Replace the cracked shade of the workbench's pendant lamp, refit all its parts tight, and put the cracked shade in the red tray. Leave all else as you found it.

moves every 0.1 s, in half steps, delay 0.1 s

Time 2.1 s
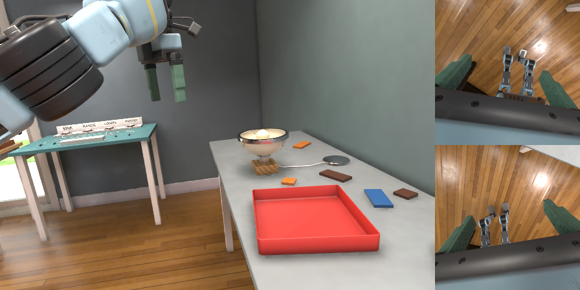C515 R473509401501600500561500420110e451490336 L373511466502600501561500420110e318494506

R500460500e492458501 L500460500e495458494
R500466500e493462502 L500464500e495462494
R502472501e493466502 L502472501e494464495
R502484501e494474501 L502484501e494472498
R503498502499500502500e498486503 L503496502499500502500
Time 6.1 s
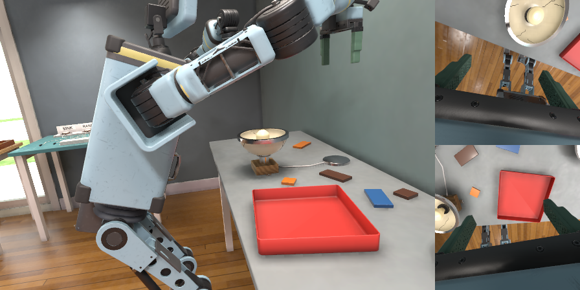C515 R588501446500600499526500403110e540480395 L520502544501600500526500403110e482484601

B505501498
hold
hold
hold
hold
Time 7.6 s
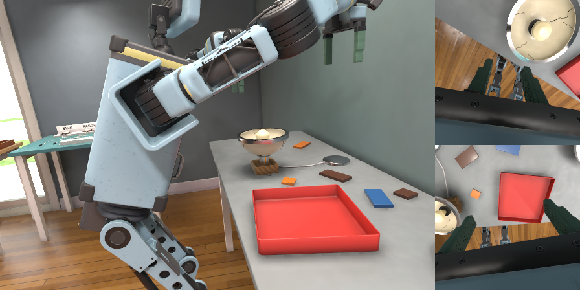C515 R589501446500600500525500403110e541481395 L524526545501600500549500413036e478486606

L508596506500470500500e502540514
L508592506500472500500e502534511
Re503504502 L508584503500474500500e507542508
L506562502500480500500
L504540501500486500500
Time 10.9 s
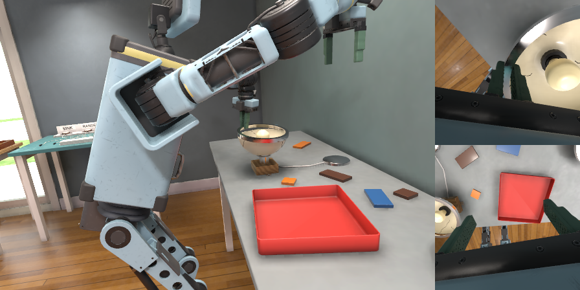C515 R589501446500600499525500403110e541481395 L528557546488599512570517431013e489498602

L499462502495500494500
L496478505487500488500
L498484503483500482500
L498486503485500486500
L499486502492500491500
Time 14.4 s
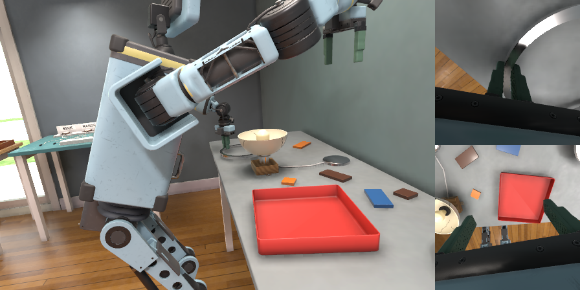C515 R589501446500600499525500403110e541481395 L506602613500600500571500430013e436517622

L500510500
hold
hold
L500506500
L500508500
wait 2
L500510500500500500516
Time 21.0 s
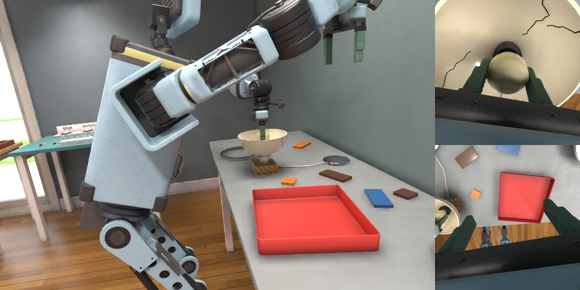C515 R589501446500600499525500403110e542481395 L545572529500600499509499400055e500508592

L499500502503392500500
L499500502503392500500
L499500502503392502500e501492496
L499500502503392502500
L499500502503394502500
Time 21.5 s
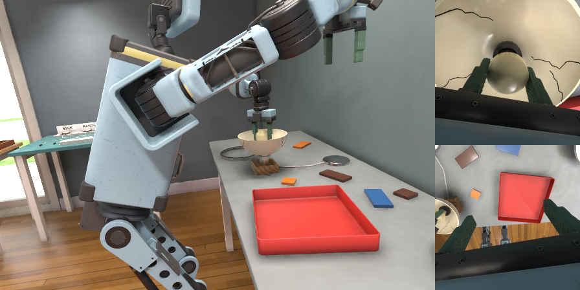C515 R589501446500600500525500403110e541480395 L545572529501600499589499455055e500507592

L498500503503394502500
L498500503502392504500e504492495
L498500503502392504500
L498500503502392504500
L496500502500394503500
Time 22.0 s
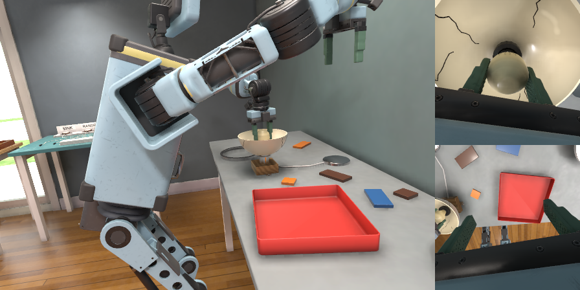C515 R589501446500600500525500403110e541481395 L545572529502600500585498552055e500507592

L496500502499394504500e501494498
L496500502499392504500
L496500502499392504500
L496500502498394503500
L494500501499392502500e499494502
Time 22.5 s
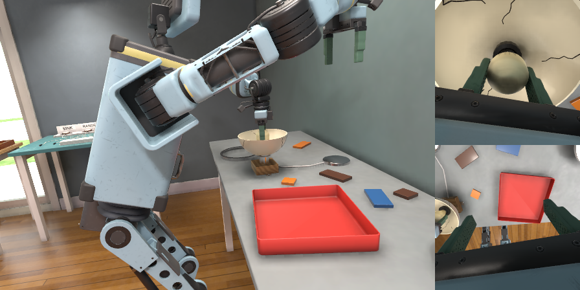C515 R589501446500600500525500403110e541481395 L545572529501600501502499600055e500506591

L494500501499392502500
L496500499499392502500
L496500499499394502500
L496500499499394502500e499494502
L496500499499392502500
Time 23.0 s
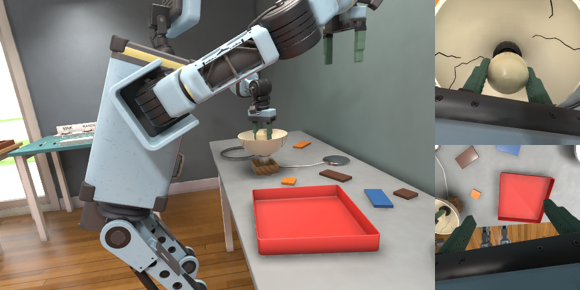C515 R589501446500600499525500403110e542481395 L545572529500600501416500555055e501504591

L496500499500392500500
L496500499500394500500
L498500499500418500500e498492499
L498500499500460500500
hold
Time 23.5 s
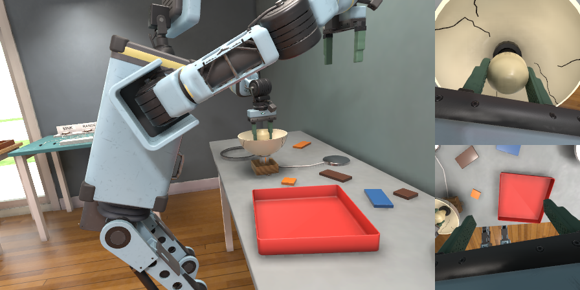C515 R589501446500600500525500403110e542481395 L545572529500600500402500481055e500503591

hold
L498500499500500500500
hold
hold
L498500499500500500511
hold
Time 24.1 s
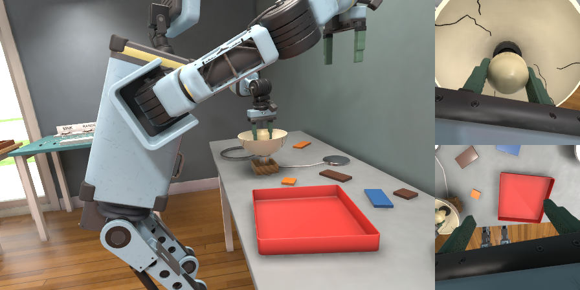C515 R589501446500600499525500403110e541481395 L545572529500600500402500479057e500503591

hold
hold
L500500500500526500500
L500500500500568500500
L500500500500596500500
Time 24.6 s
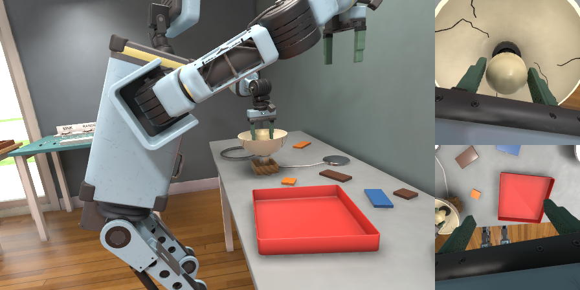C515 R589501446500600499525500403110e541481395 L545572529500600500400500503066e500503591

L500500500498606499500
L500500500498608499500e499500502
L500500500500608500500
L500500500500608500500
L500500500499608502500
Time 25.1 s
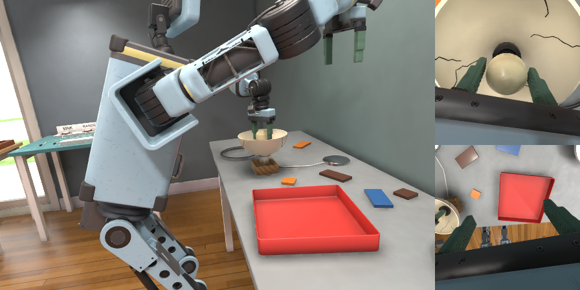C515 R589501446500600499525500403110e541481395 L545572529500600500450500586066e500505591

L500500500499606502500
L500500500498608499500e500500500
L500500500498608499500
L500500500500608500500
L502500501500608500500
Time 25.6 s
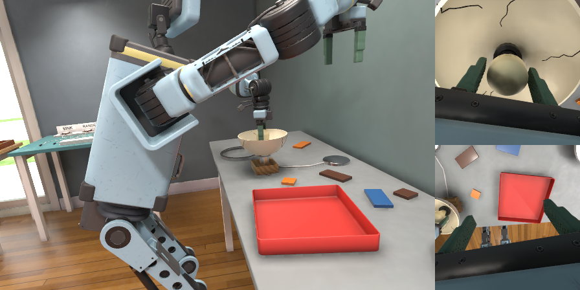C515 R589501446500600499525500403110e541481395 L545572529500600500547500588066e500506591

L500500500498608499500
L500500500498606499500e499500502
L500500500500606500500
L500500500500608500500
L500502500499608502500
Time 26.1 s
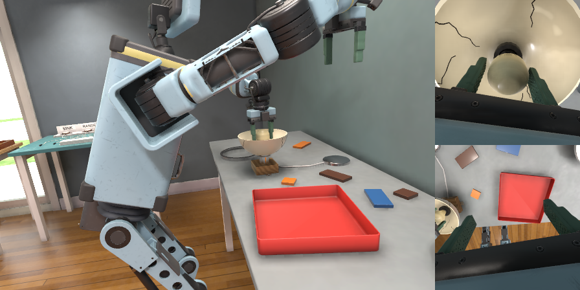C515 R589501446500600499525500403110e541481395 L545572529500600500600500507066e500507592

L500500500499608502500e500500500
L500500500498608499500
L500500500498608499500
L500500500500608500500
L500500500500608500500e501498498
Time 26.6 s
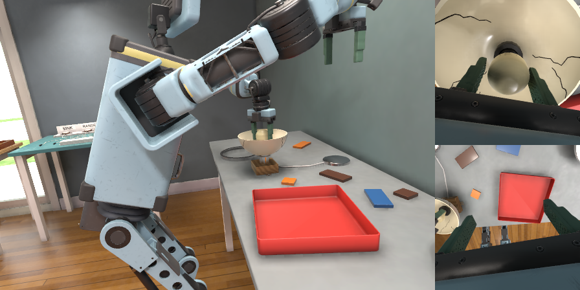C515 R589501446500600499525500403110e541481395 L545572529500600500558500419066e500508592

L500500500500606500500
L500500500500608500500
L500500500500608500500
L500500500499608502500
L500500500499608502500e500498500
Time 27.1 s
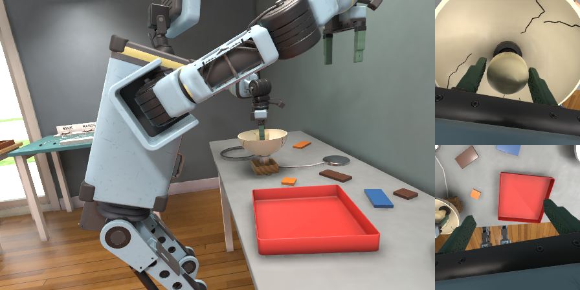C515 R589501446500600499525500403110e541481395 L545572529500600500462500408066e500509592

L500500500498582499500
L500500500500540500500
L500500500500510500500
hold
L500500500500500500485
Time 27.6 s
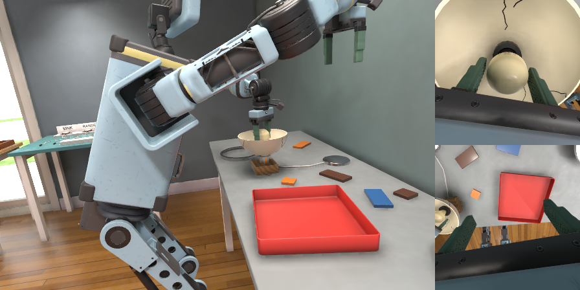C515 R589501446500600499525500403110e541481395 L545572529500600500430500429066e500509592

hold
hold
hold
L498500499500474500500
L498500499500432500500
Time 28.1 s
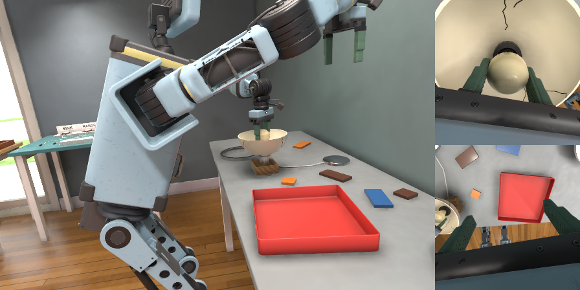C515 R589501446500600499525500403110e541481395 L545572529500600500431500427056e500509592

L500500500500402500500
L500500500502394501500e501492498
L500500500502394501500
L500500500502392501500
L499500502503392500500
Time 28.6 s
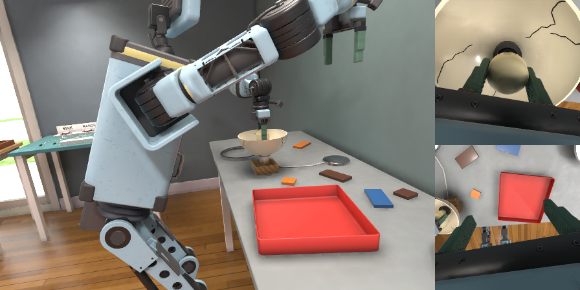C515 R589501446500600499525500403110e541481395 L545572529500600499526499404056e500508592

L499500502503392500500e501494498
L499500502502392501500
L499500502503392502500
L499500502503392502500e502494497
L499500502503392502500
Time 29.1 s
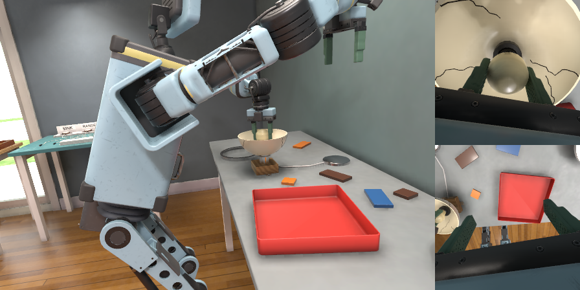C515 R589501446500600500525500403110e542481395 L545571529501600499593499462056e500508592

L498500503502392504500
L498500503500392503500e501496498
L498500503500392503500
L496500502500392503500
L496500502500392503500e500490497
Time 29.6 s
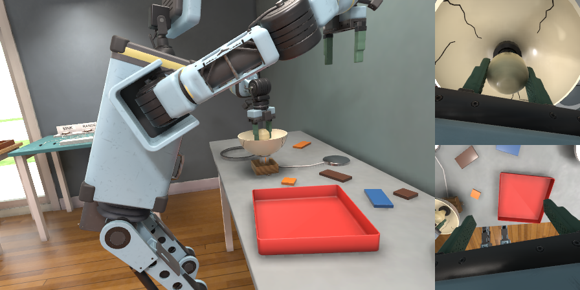C515 R589501446500600500525500403110e542481395 L545571529502600500574499567056e500506592

L496500502499394504500
L496500502499392504500
L496500502499392504500
L496500502499392502500
L494500501499392502500e499492502
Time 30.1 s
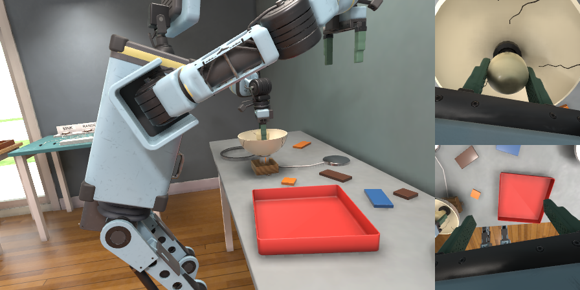C515 R589502446500600499525500403110e541481395 L545571529501600501483499598056e500505591

L496500499499392502500
L496500499499392502500
L496500499500392500500
L496500499500394500500e500490497
L497500500500394500500
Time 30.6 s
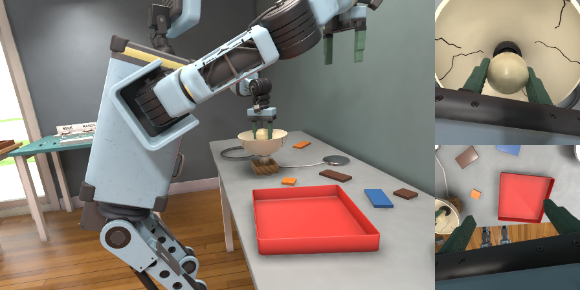C515 R589501446500600499525500403110e541481395 L545571529500600500407500537056e500503591

L497500500500392500500
L497500500500416500500
L498500499500460500500
L498502499500490500500
hold
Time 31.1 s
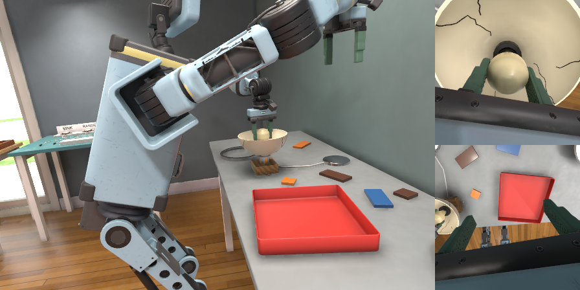C515 R589501446500600499525500403110e541481395 L545571529500600500402500480056e500503591

L498502499500500500500
hold
hold
L498502499500502500510
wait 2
L500498500500500500500
